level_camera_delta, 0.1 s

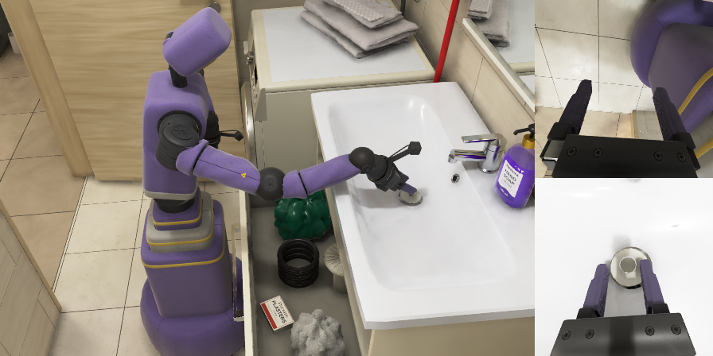R 313 897 951, 72 66 21, 25 4 -97, 34. L -246 1158 1381, 0 100 0, 7 0 -100, 68. Camera 1299, -3 67 74, 100 5 0

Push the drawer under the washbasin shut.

R466463495507485501496 L500500500
